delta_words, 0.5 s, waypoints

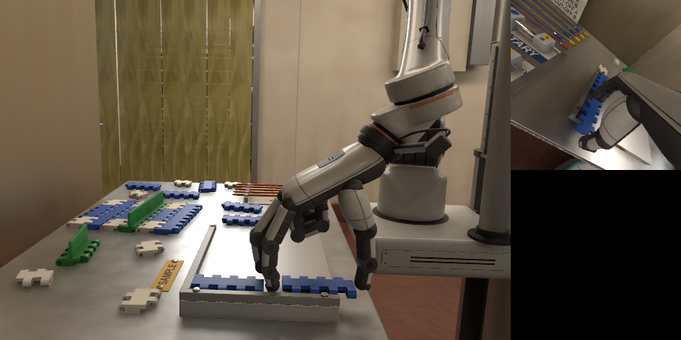R 91 271 625, 0 100 1, -100 0 2, 105, tips 21 1 176, 34 128 178, 9 127 177, -14 60 80, -31 59 72. Base. Camera 315, 0 19 98, 100 -2 0

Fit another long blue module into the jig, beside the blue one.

R up 8 near 2 tipleft 7 open 1t500501500i500501500m500503501r500499503l501497503
